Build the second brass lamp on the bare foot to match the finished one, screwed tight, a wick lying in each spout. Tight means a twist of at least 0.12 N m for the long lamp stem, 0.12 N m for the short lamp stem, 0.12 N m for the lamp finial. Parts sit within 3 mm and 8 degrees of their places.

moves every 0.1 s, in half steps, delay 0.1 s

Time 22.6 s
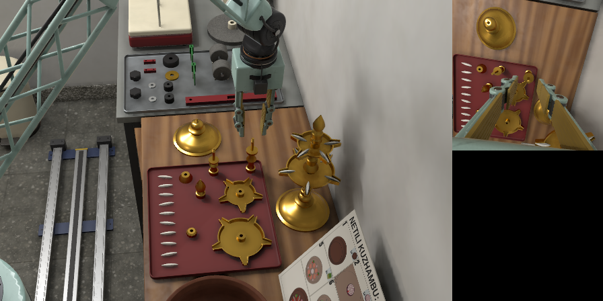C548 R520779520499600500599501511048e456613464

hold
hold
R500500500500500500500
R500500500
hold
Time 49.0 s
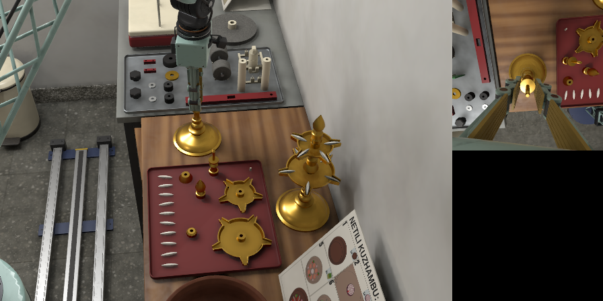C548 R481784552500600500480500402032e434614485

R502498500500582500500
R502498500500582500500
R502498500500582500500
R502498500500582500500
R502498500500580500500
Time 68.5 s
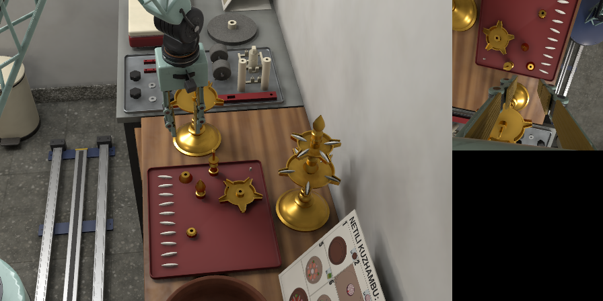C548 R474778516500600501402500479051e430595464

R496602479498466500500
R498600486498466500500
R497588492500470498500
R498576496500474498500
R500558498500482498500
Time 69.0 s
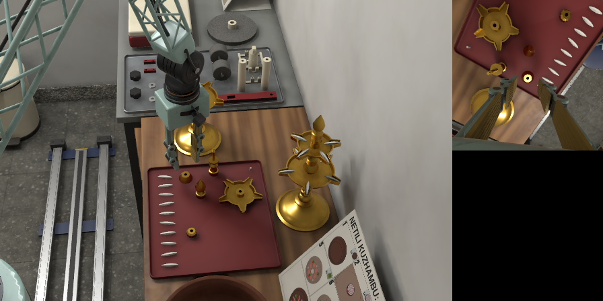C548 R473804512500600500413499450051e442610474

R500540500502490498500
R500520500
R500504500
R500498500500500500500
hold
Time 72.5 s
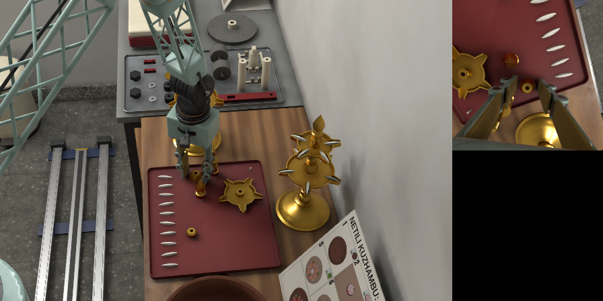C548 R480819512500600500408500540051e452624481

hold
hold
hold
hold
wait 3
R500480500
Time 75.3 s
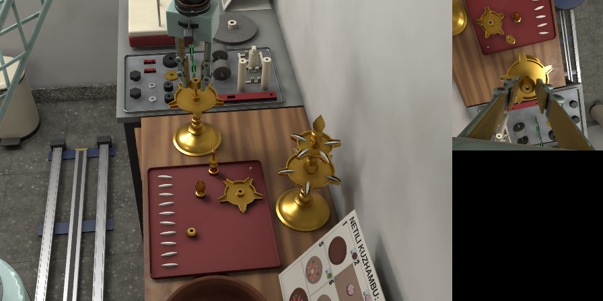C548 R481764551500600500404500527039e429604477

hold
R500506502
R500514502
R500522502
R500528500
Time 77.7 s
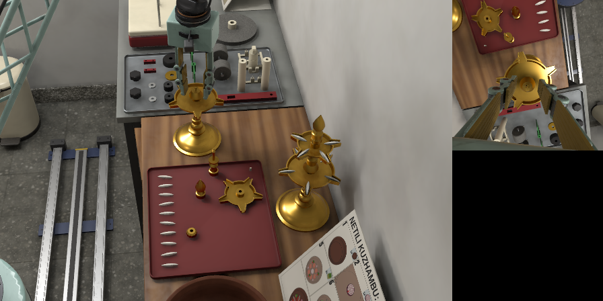C548 R480770551500600501404500527052e430606479

R488466450498482502500
R484480430500476502492
R493502419500472500500
R504518416498470500500
R525538424496470502500
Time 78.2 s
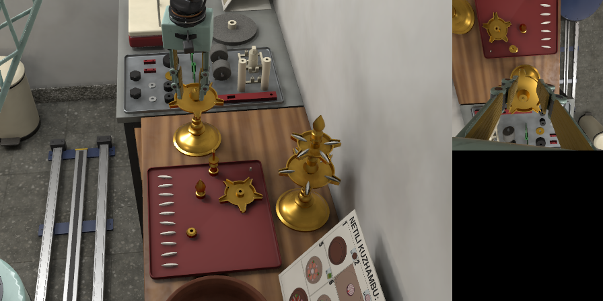C548 R478763536501600501400501508044e427596468

R542552434496468502500
R554562448498468502500
R555568456498468500500
R548566465498472500500
R533560476498476498500
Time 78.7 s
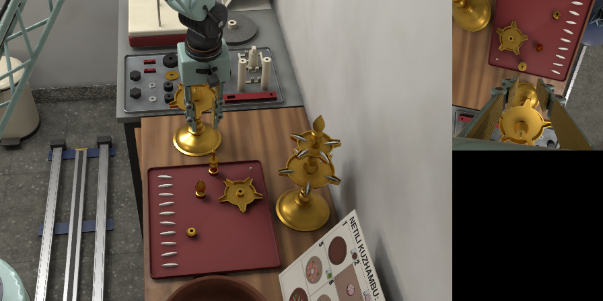C548 R487775521500600501402500481044e439601465

R519548488500484498500
R507536495500490498500
R502520498
hold
hold
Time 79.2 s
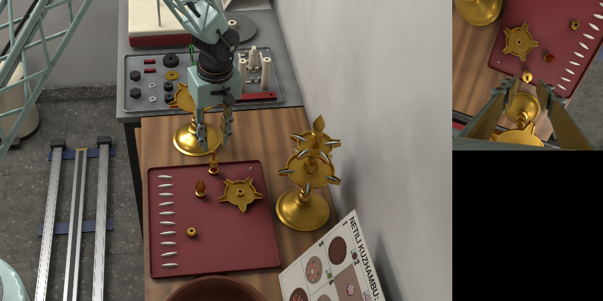C548 R493789517499600500406499465044e446608467

hold
R500530500
R500562500
R502574502
R500562500
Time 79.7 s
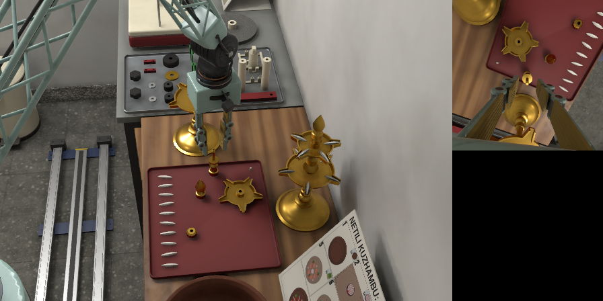C548 R493795517499600500406500465044e449612470

R500550500500500498500
R500546500
R498530500
R500516500
R500504500
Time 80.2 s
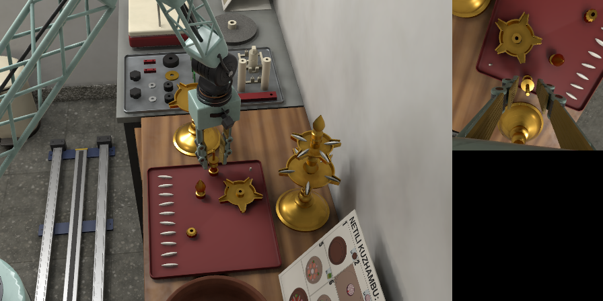C548 R493808517500600499406499465044e454621476

hold
hold
R500500500500500500460
R500500500500500500460
R500500500500500500460
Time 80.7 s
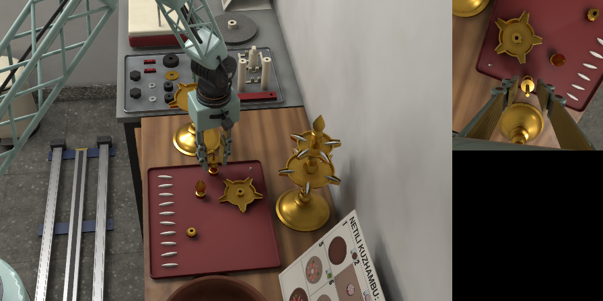C548 R493809517500600500406500465044e454621476

R500500500500500500461
hold
hold
hold
hold
R500478500
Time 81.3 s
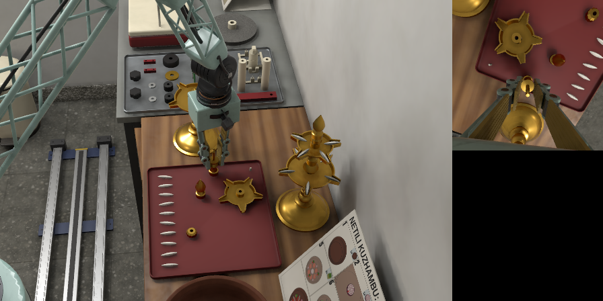C548 R493809517500600500406500465028e454621476

R500456500500498500500
R500436500500488500500
R500434502500476500500
R498436502500466502500
R498438504498462502500
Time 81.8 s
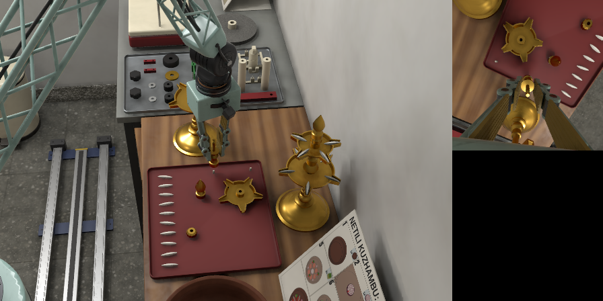C548 R493798517500600500410501457028e449613471

R499440506498462500500
R497438508500462500500
R497438510500460500500
R497440510500462502500
R496440514498462502500
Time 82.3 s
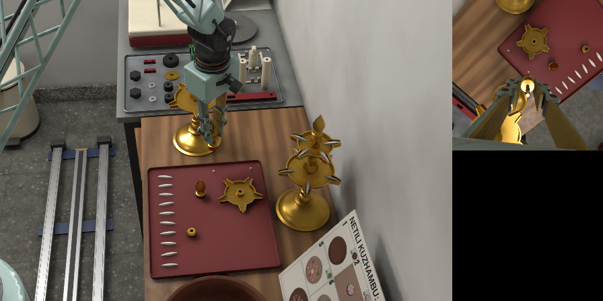C548 R493783518501600500428501430028e442603465

R494440515500462500500
R494442519500462500500
R494444521500462500500
R493446525500462502500
R489448529500462502500
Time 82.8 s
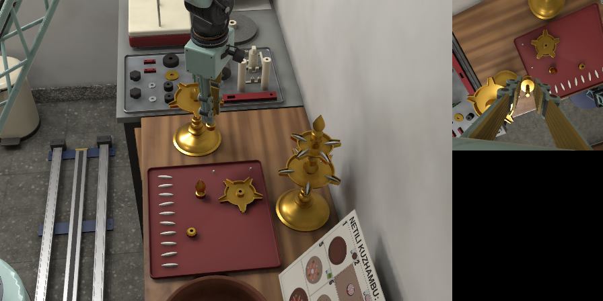C548 R491767522501600500458501409028e435596461

R488450533500462500500
R488452535500460500500
R488454539500462500500
R485460543500462500500
R482466548500462500500
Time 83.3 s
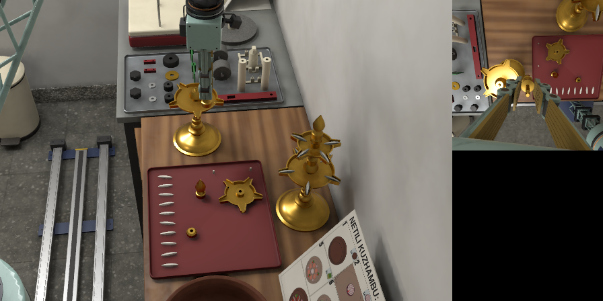C548 R488752532500600500497500400028e429593461

R482472550500462500500
R482486554502462502500
R482498554502460500500
R484514553502460500500
R483526544502464500500
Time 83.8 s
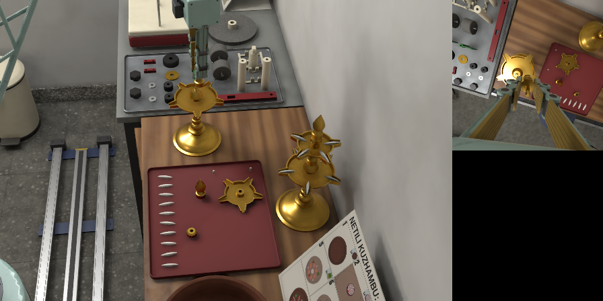C548 R483747545500600499533499405028e426595467

R490536531502472500500
R494534513502482500500
R498520504502490500500
hold
hold
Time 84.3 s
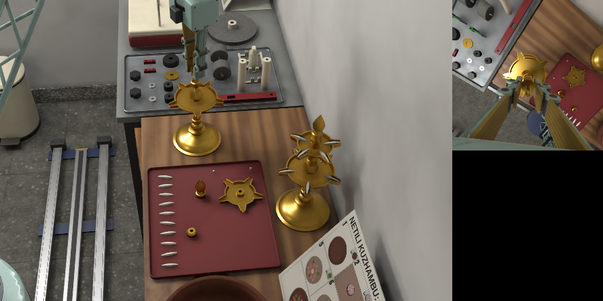C548 R481754552500600499553499415028e427600474

hold
hold
R500504500
R500510500
R500516500
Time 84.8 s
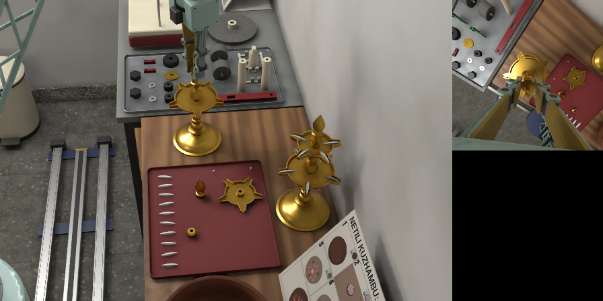C548 R481755552500600500554500416028e427600474

R500518500
R500514500
R500510500
R500504500
hold
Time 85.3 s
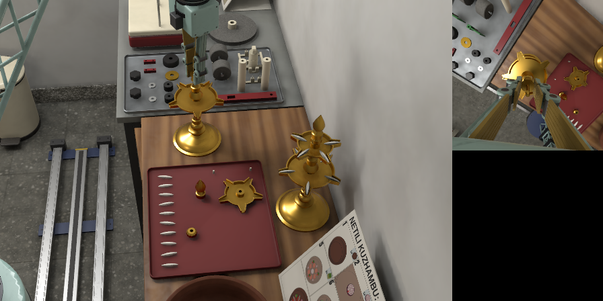C548 R481758552500600499554500416028e428602475

hold
R500502500502534500500
R500502500502568500500
R500502500500580500500
R500502500500580500500
R500502500500580500500
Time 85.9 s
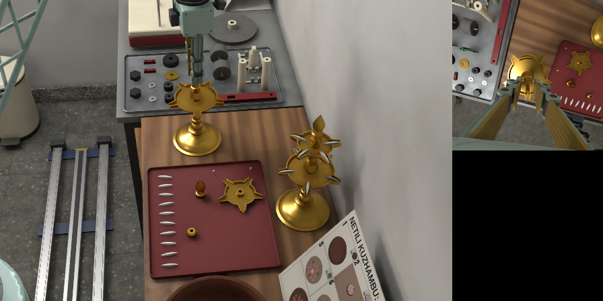C548 R481758552500600500517500401028e428602475

R500502500500580500500
R500502500500580500500
R500502500500582500500
R500502500500584500500
R500502500500584500500
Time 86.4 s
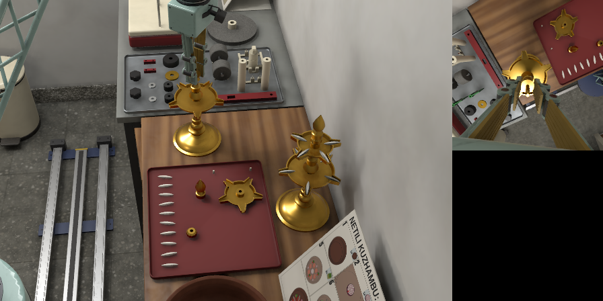C548 R481758552500600500445500417028e428602475

R500502500500584500500
R500502500500584500500
R500502500500584500500
R500502500500584500500
R500502500500584500500
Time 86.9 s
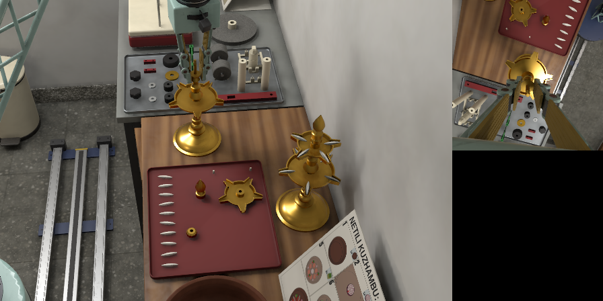C548 R481759552500600500402500481028e428602475

R500502500500582500500
R500502500500558500500
R500502500500524500500
hold
R500502500500500500500
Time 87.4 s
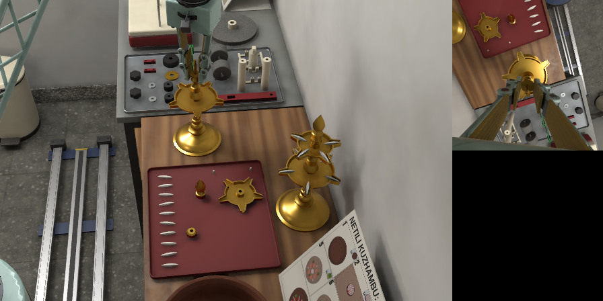C548 R481759552500600500407500537028e428602475

hold
R500504500500500500510
hold
R500502500500498500500
hold
R500498500500498500500
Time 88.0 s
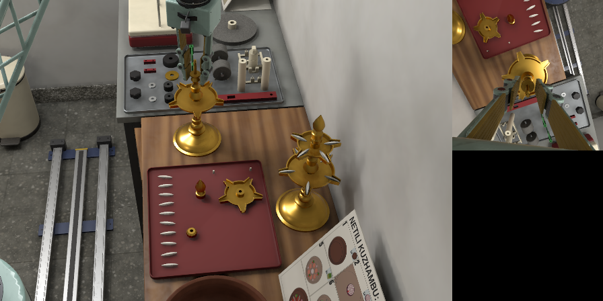C548 R481759552500600500407500538038e428602475

R500500500500476500500
R500500500500442500500
R500500500500422500500
R500500500500418500500
R500500500500418500500
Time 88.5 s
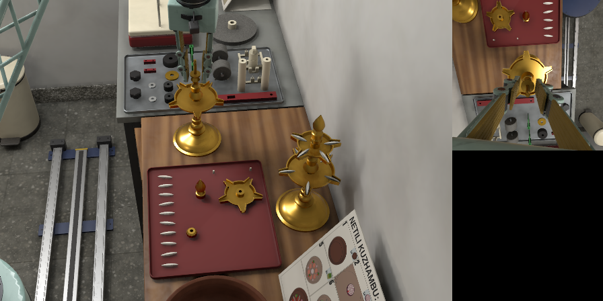C548 R481759552500600500400500503038e428602475

R500500500500418500500
R500500502500418500500
R500500500500418500500
R500500500500418500500
R500500500500418500500
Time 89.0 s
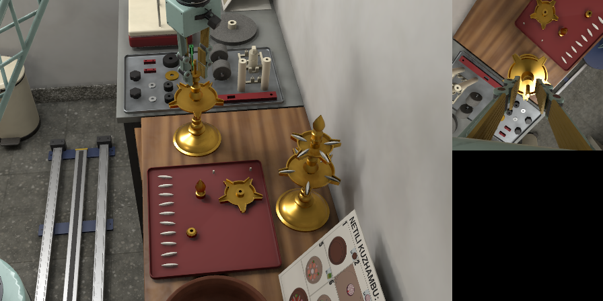C548 R481759552500600500426500433038e428602476

R500500500500420500500
R500500500500420500500
R500500500500418500500
R500500500500418500500
R500500500500418500500
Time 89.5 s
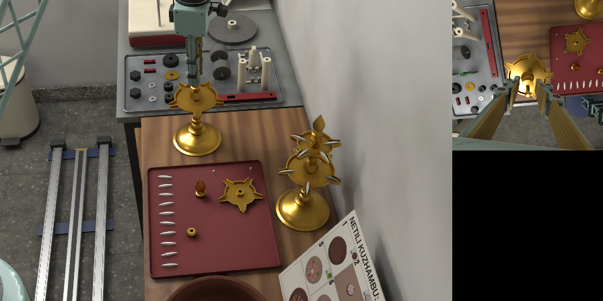C548 R481759552500600500486500401038e428602476

R500500500500418500500
R500500500500418500500
R500500500500418500500
R500500500500418500500
R500500500500418500500
